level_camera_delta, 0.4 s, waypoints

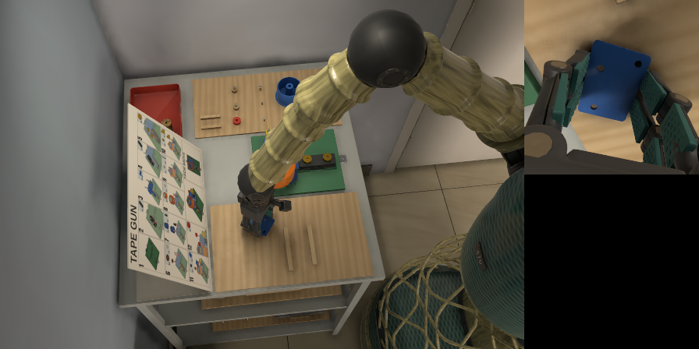R -23 1269 528, 0 100 0, -49 0 -87, 53. Base. Camera 1286, -1 89 46, 100 1 0

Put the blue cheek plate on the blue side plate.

R501446512500497500490 B500500500
